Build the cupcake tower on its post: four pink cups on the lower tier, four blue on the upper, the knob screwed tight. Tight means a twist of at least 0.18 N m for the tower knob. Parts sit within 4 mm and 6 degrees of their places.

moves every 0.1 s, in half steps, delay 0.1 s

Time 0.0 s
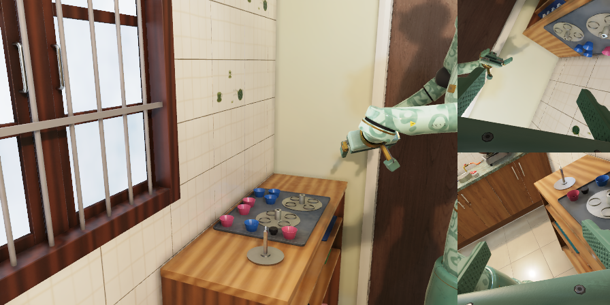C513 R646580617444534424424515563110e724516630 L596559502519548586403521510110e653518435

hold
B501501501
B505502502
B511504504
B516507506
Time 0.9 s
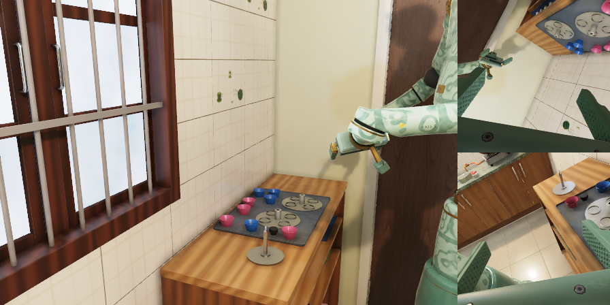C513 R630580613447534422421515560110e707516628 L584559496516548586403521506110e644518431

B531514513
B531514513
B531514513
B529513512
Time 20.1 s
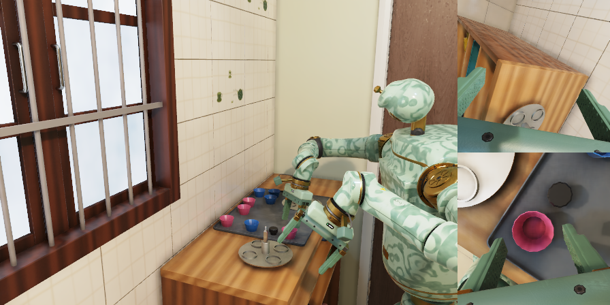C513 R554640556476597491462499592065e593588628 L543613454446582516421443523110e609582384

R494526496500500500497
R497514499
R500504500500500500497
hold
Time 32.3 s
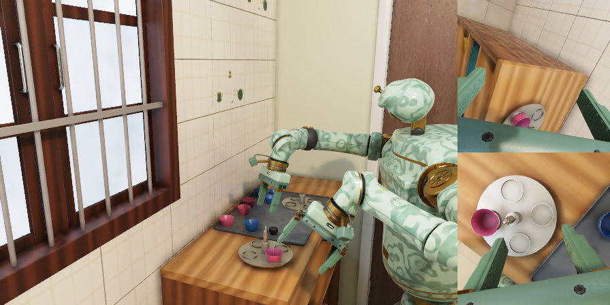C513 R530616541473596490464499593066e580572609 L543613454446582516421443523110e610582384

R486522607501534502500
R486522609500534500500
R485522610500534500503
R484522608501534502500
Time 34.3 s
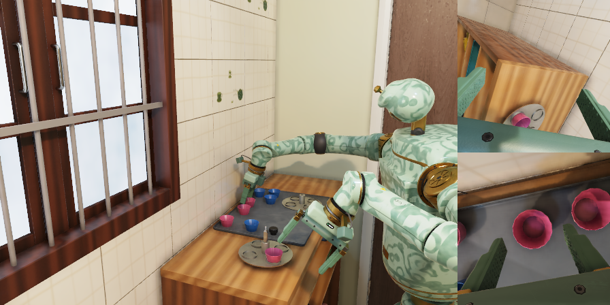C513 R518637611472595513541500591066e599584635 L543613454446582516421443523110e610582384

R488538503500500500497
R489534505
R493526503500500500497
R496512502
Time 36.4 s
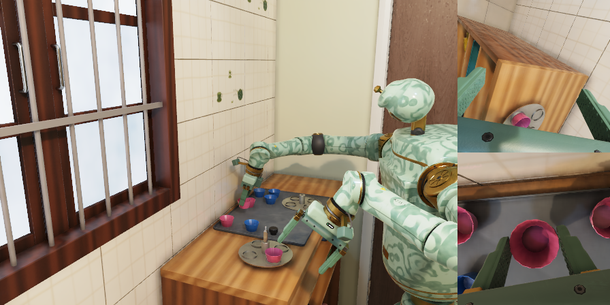C513 R515634602470595509526499597054e595582632 L543613454446582516421443523110e610582384

R499494392500472500500
R500496390500472500500
R501496392498474501500
R501496392498474501500
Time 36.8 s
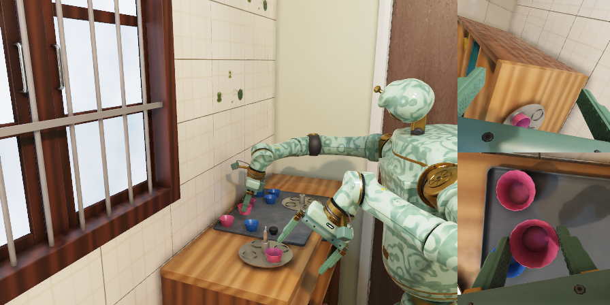C513 R515633579469595503506499600054e588582624 L543613454446582516421443523110e609582384

R501496392500474500500
R500496390500474500500
R500496390500474500500
R501494392498474501500
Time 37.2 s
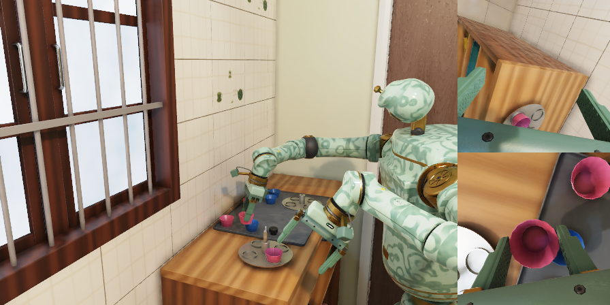C513 R515633553469595496485499599054e581582611 L543613454446582516421443523110e609582384

R503494391498474501500
R501494392500474500500
R502496393500474500500
R501498398498474501500
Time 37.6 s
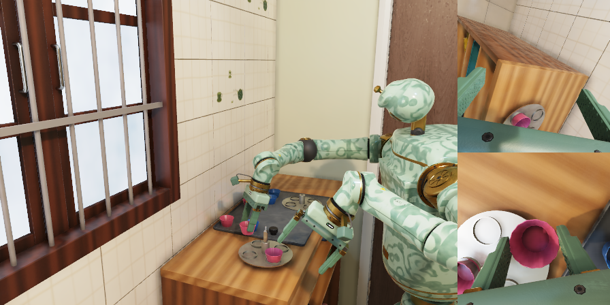C513 R515632533471595491469499595054e575581595 L543613454446582516421443523110e609582384

R502508415498476501500
R501520435500480500500
R500530463500484500500
R500530485498488501500
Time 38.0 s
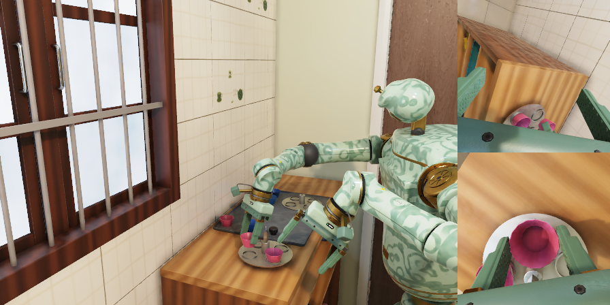C513 R515636519473595487455499589054e574583584 L543613454446582516421443523110e609582384

R501520497
hold
hold
hold
R502506499
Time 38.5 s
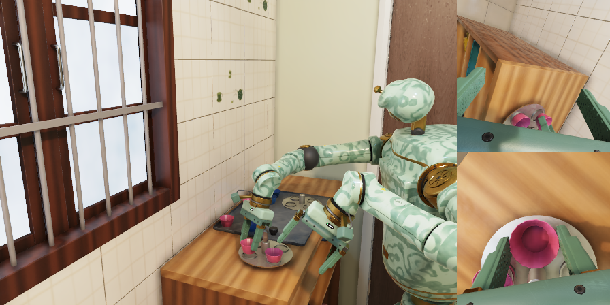C513 R515639518473595485452500588054e574585584 L543613454446582516421443523110e610582384

R504514498
R504516498
R502514499
R500508500
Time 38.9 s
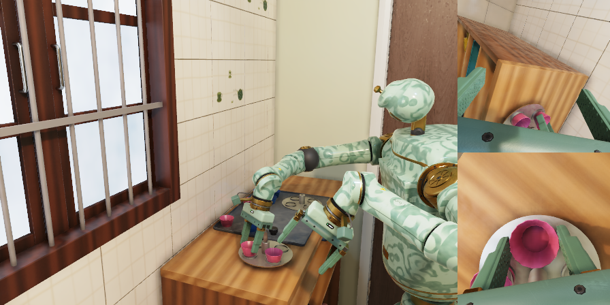C513 R515641518473595485452500588054e574587584 L543613454446582516421443523110e610582384

hold
hold
R502498499501498502509
hold
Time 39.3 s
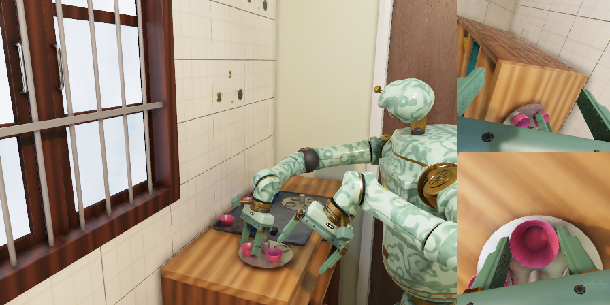C513 R515642518473595485452500588059e574587584 L543613454446582516421443523110e610582384

R501496502500500500500
R503478503500504500500
R505456507499508503500e498482512
R509430518500514504500e500468526
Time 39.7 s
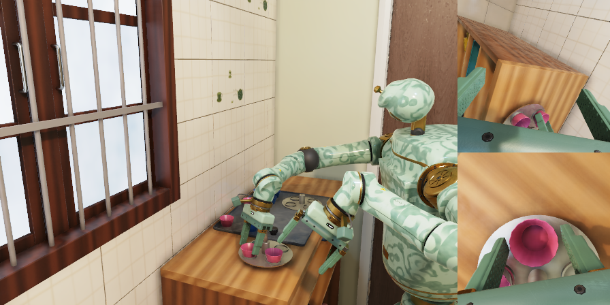C513 R516639518472595486453499588063e574585585 L543613454446582516421443523110e610582384

R513418536500518504500
R514428566500520506500
R516450591499522507500
R514478609498522505500
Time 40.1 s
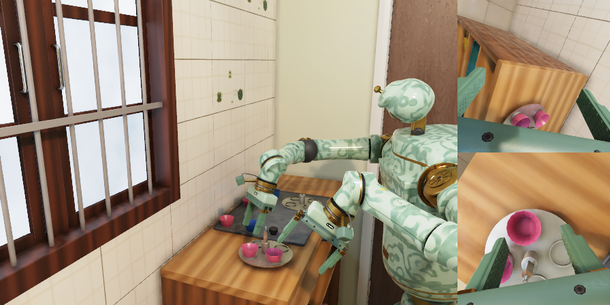C513 R518625528466593490465498594063e576578598 L543613454446582516421443523110e610582384

R514500618500520504503
R514510618500518504500
R514512618500518504500
R514512618500518504500
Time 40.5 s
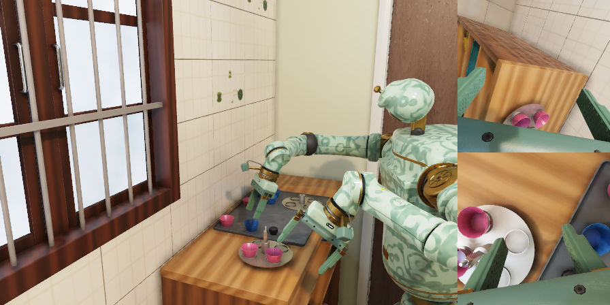C513 R521624552460592494479498598066e584579618 L543613454446582516421443523110e610582384

R514510618500518504500
R514510618500518504500
R513510616500518504500
R513512616500518506503
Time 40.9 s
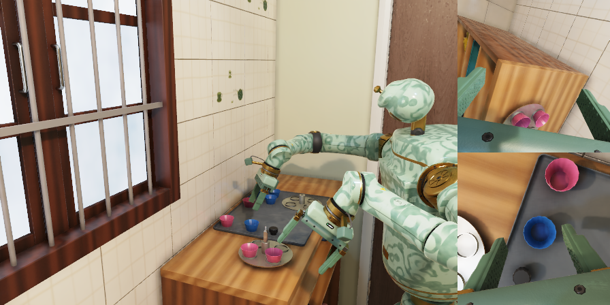C513 R524626577456590498492498600066e597581634 L543613454446582516421443523110e610582384

R513510616500516506500
R514510618500518504500
R513510616500518504500
R513510616500518506500
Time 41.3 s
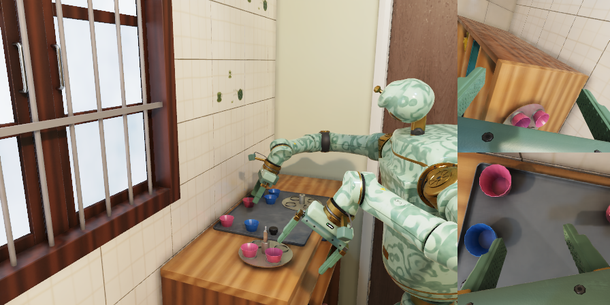C513 R526629601453588504505498600069e611583645 L543613454446582516421443523110e610582384

R514510613500518506500
R512510603498516505500
R509510589500514504500
R499516561500510504500
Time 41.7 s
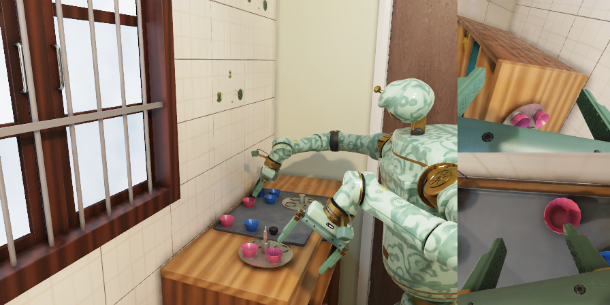C513 R529631624450586509517500599069e623584650 L543613454446582516421443523110e610582384

R491520532502508504500
R492516512501506502500
hold
hold
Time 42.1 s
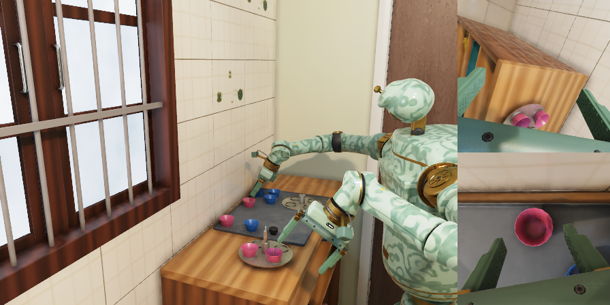C513 R527635631449585512522500598069e623585650 L543613454446582516421443523110e610582384

R502498499
R500500500
R494510500
R486522502499500498497
R480534504
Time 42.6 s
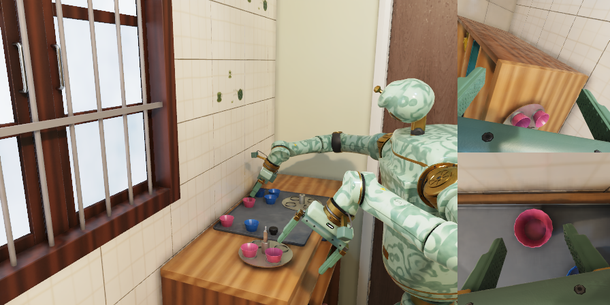C513 R527636631449585512522500597069e622586650 L543613454446582516421443523110e610582384

R478536505
R482532503501500502497
R486524503
R494512500500500500497
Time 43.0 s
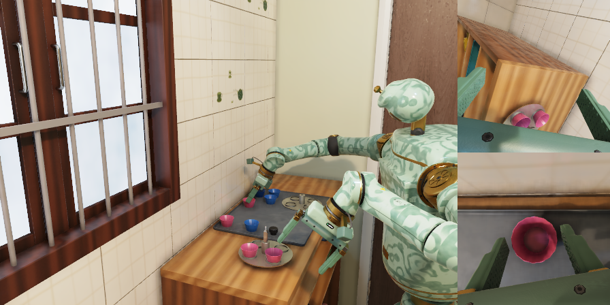C513 R522643632450586512522500597063e618589648 L543613454446582516421443523110e609582384

R498504501
hold
R502498499500500500497
R502498499
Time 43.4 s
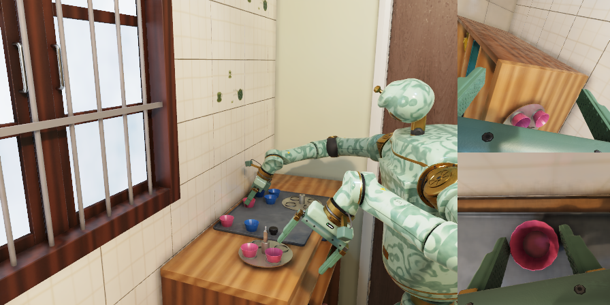C513 R522644632450586512522500597057e618589647 L543613454446582516421443523110e610582384

R500498500501500502497
hold
R502498499500500500497
hold
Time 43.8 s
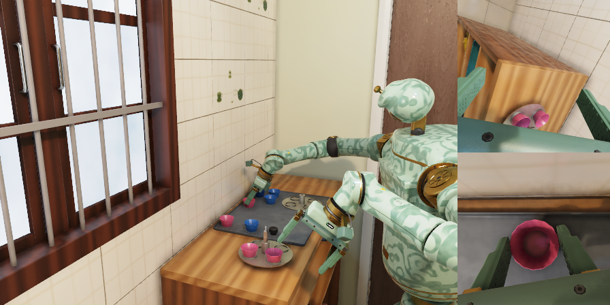C513 R522644632450586512522500597054e618589647 L543613454446582516421443523110e610582384

hold
R501500502
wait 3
R501480497500494500500
R501460491500486500500
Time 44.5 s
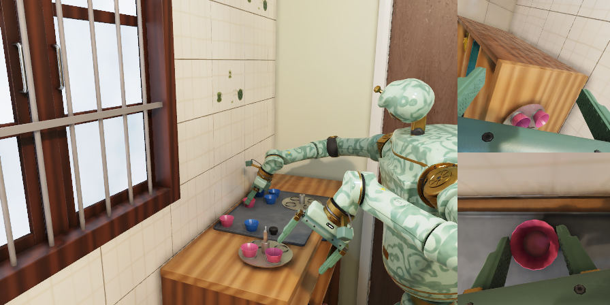C513 R522643632450586511521500598054e618589648 L543613454446582516421443523110e610582384

R499448472500476500500
R499452451500470500500
R500466422500466500500
R500482400500466500500
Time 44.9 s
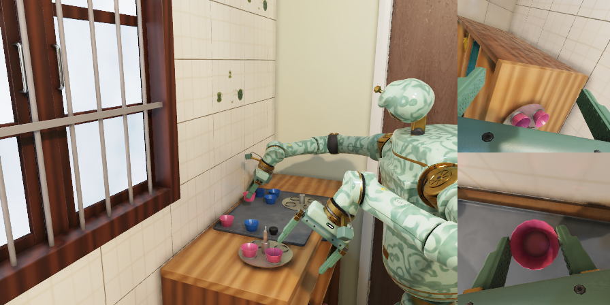C513 R522634622448586501501499600054e617586648 L543613454446582516421443523110e610582384

R502494389500464500500
R503496386500464500500
R503496386497464499500e460498477
R502496384497464499500
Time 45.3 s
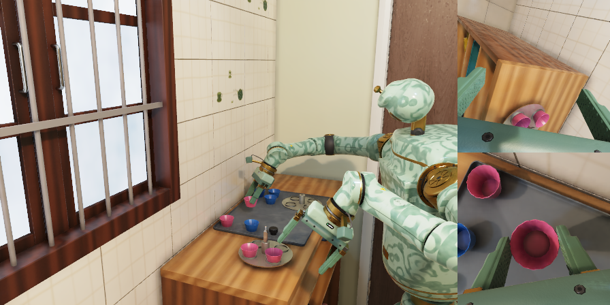C513 R522633595451586486472500596054e610586644 L543613454446582516421443523110e609582384

R502494384500464500500
R505494386500464500500
R505496386500464500500
R503496386498464501500
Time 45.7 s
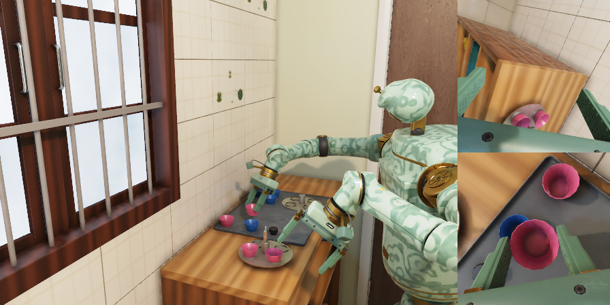C513 R522632574455586475451499587054e600587636 L543613454446582516421443523110e609582384

R503496386498464501500
R504494388500466500500
R506496389500466500500
R506498394498466501500
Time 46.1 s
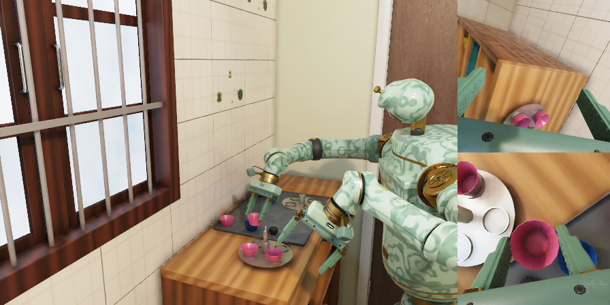C513 R523632550463586465430499572054e590587625 L543613454446582516421443523110e609582384

R504508414498468501500
R505520438500472500500
R503530466500480500500
R503530486498486501500
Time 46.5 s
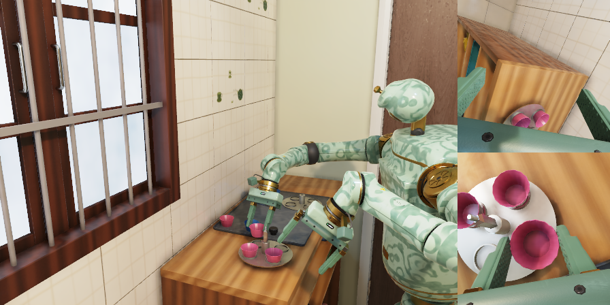C513 R523635536471586458417500556054e584590616 L543613454446582516421443523110e609582384

R503520497498492501500
hold
hold
hold
R500506500
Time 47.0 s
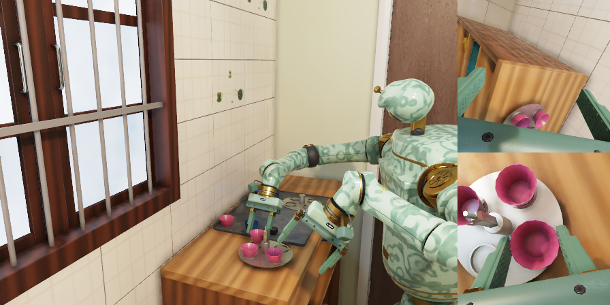C513 R524638535472586456415500553054e584592616 L543613454446582516421443523110e609582384

R500514500
R502516499
R502512499
R500506500
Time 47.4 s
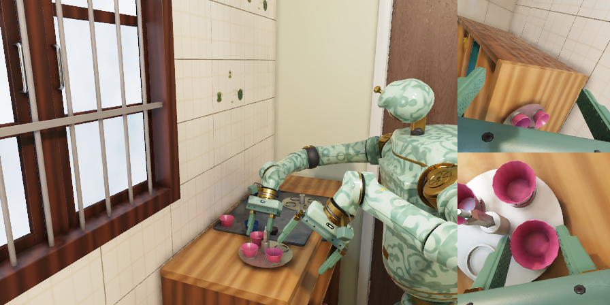C513 R524641535472586456415500553054e585593615 L543613454446582516421443523110e609582384

R501502502
hold
hold
R500498500500500500509
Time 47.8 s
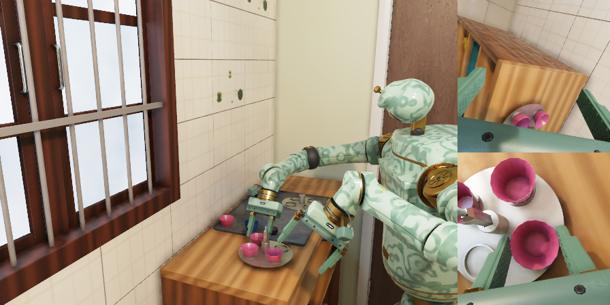C513 R524642535472586456415500553054e585593615 L543613454446582516421443523110e609582384

hold
R503496501
R505486507500506500500
R504472516500514500500
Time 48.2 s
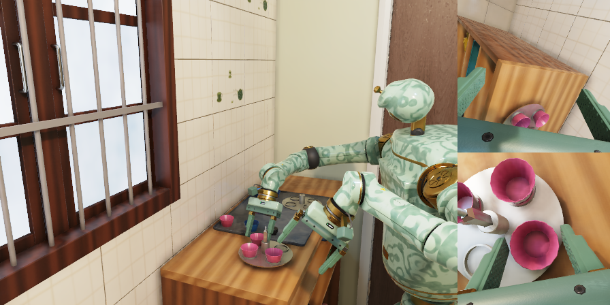C513 R524641536472586457416500553063e585593616 L543613454446582516421443523110e609582384

R501460528500522500500
R496456543500530500503
R486466560500534500500
R475480571500536500500
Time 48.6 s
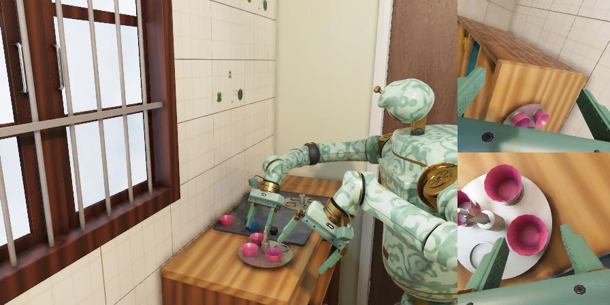C513 R523633543465585462427500568066e588589622 L543613454446582516421443523110e609582384

R467494578500538500500
R461498585501538502500
R460500588501538502500
R460500588500536500503
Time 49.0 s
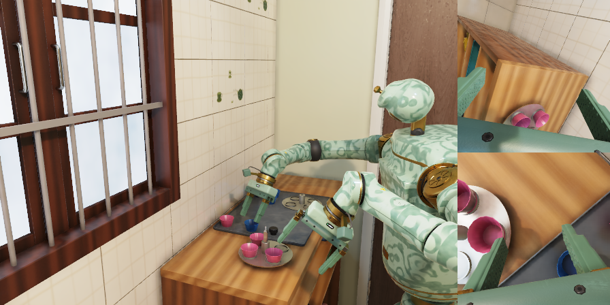C513 R516632560455585473448500585066e591588627 L543613454446582516421443523110e609582384

R462502587500536500500
R462502587500536500500
R464504575503534501500
R469508560503530501500
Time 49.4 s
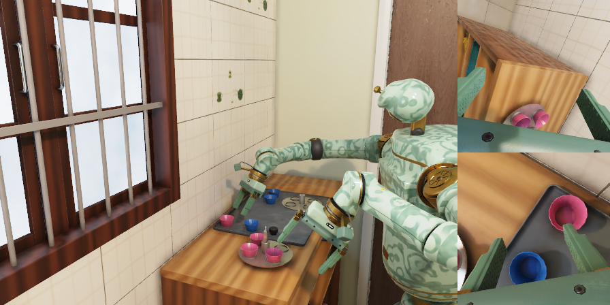C513 R508632578450585485472500596069e593587629 L543613454446582516421443523110e609582384

R477512538501524502500
R483516518500516500500
R491510504
R497504499
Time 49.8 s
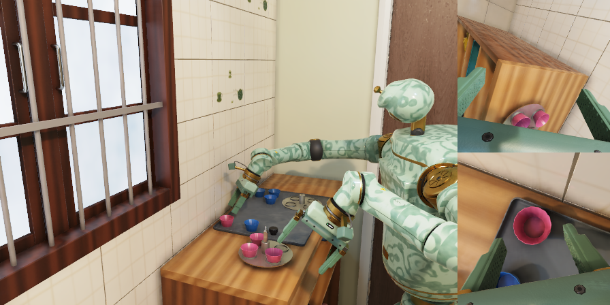C513 R503635585449585493486500599069e592589628 L543613454446582516421443523110e609582384

R502498499501500502500
hold
hold
R492510497
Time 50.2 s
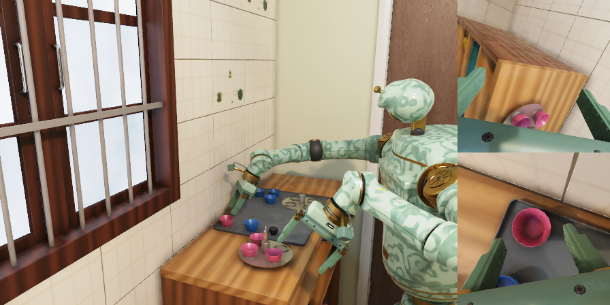C513 R503635585448585493487500599069e592589628 L543613454446582516421443523110e609582384

R484520493500502500497
R480530493
R478532494500500500497
R481530497
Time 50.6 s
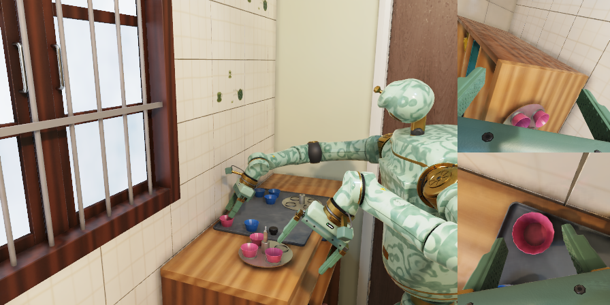C513 R500640584448585494487500599063e590592624 L543613454446582516421443523110e609582384

R486522497500500500497
R493512499
hold
hold
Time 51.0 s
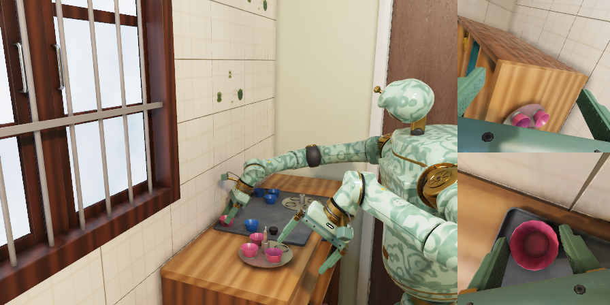C513 R497644583449586494487500599060e589593622 L543613454446582516421443523110e609582384

R502498499501500502497
hold
R501500502500500500497
hold
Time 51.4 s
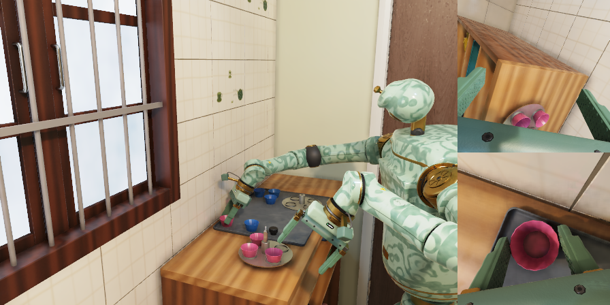C513 R497644583448585494487499599054e589593622 L543613454446582516421443523110e609582384

R500498500500500500497
hold
hold
hold
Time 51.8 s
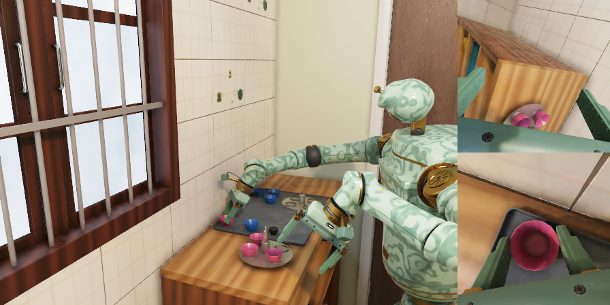C513 R497644583448585494487500599054e589593622 L543613454446582516421443523110e609582384

R504480498500498500500
R506460493500494500500
R518446480500488500500
R531446459498484501500
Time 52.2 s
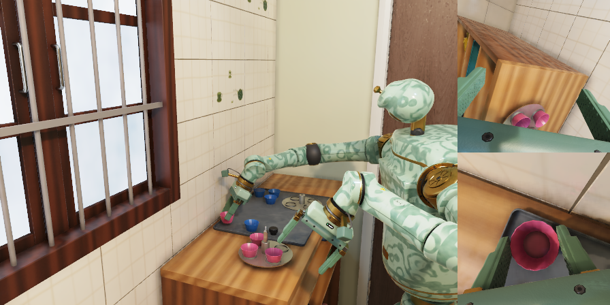C513 R498638581448585491483499599054e589590623 L543613454446582516421443523110e609582384

R548460439500484500500
R561474423500484500500
R568484414499484498500
R570486413499484498500
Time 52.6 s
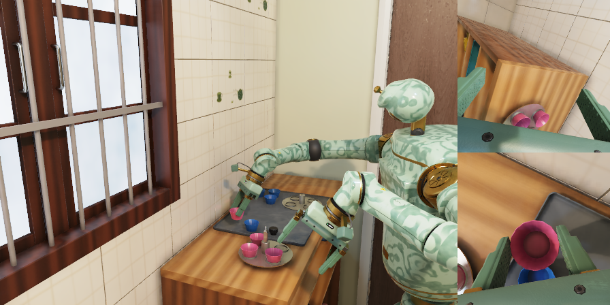C513 R510631567449585485472500596054e590587625 L543613454446582516421443523110e609582384

R570488413500482500500
R570488413500482500500e488488486
R570488413499484498500
R568486414499484498500
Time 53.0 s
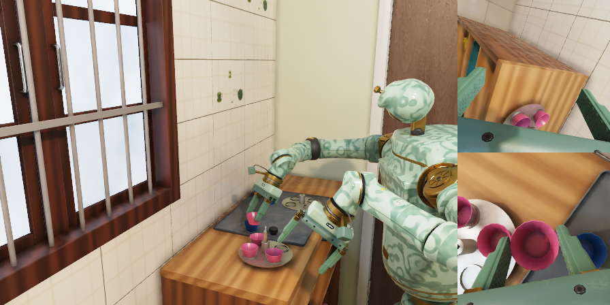C513 R524629548451585480460499592054e587585622 L543613454446582516421443523110e609582384

R568492414499482498500
R566502419500482500500
R554524432498482501500
R542544448497484499500
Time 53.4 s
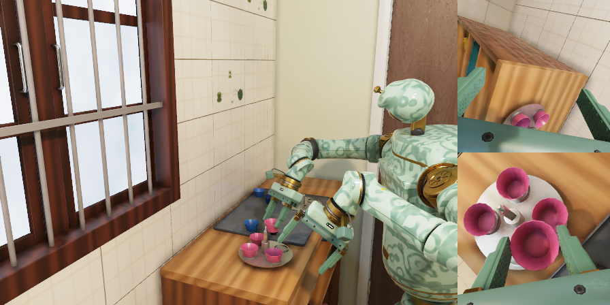C513 R537630532454585473449499586054e583586615 L543613454446582516421443523110e609582384

R526548470499488498500
R513538484500492500500
R507522495
hold
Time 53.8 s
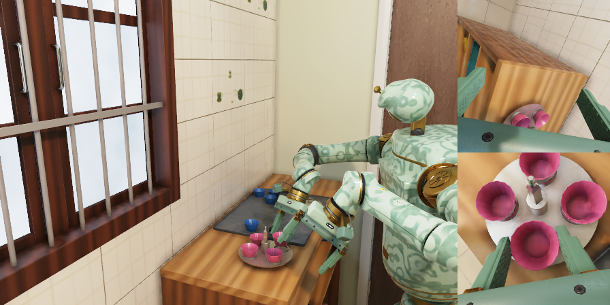C513 R541638527457585470444500583054e583591613 L543613454446582516421443523110e609582384

hold
hold
R498506501
R498512501
R500516500
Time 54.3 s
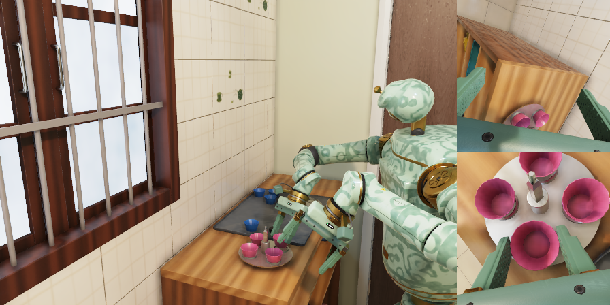C513 R541639527456585470444500583054e583592613 L543613454446582516421443523110e609582384

R502514499
hold
hold
hold
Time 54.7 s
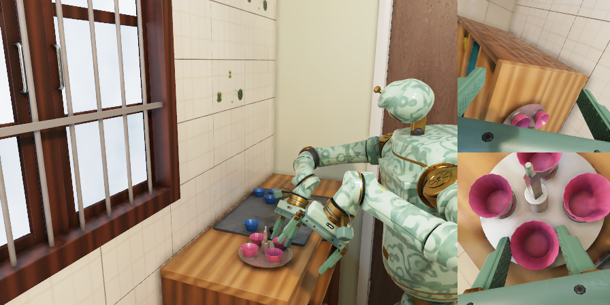C513 R541641527457585470444500583054e583593613 L543613454446582516421443523110e609582384

R500498500500500500510
hold
hold
hold
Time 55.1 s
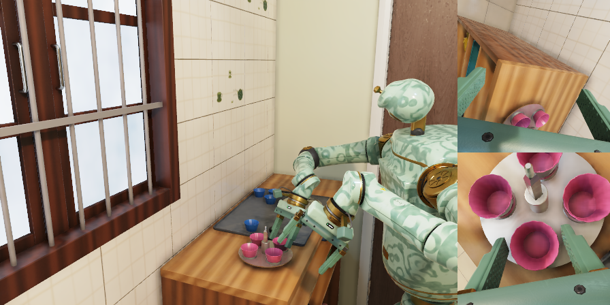C513 R541641527457585470444500583064e583593613 L543613454446582516421443523110e609582384

R506490504
R513472510
R522458528500504500500
R535452553502506499500
R540460577501506497500
